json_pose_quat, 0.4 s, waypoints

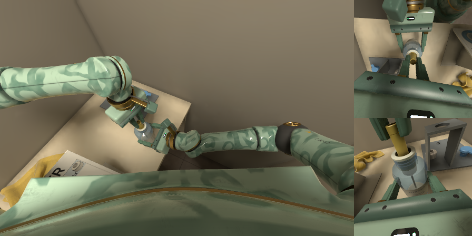R 324 118 63, 36 86 -37, 92 -39 0, 68. L 325 122 166, -4 -5 -100, -79 62 0, 16. Base. Camera 113 -3 587, 47 -2 -88, -4 -100 0
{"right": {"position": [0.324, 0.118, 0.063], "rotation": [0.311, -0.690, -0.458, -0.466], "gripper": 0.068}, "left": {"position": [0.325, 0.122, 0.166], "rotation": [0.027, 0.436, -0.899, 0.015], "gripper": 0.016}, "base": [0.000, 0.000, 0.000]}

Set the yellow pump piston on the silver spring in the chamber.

{"right": {"position": [0.324, 0.118, 0.062], "rotation": [0.309, -0.692, -0.455, -0.467], "gripper": 0.062}, "left": {"rotation": [0.026, 0.436, -0.899, 0.015], "gripper": 0.062}}
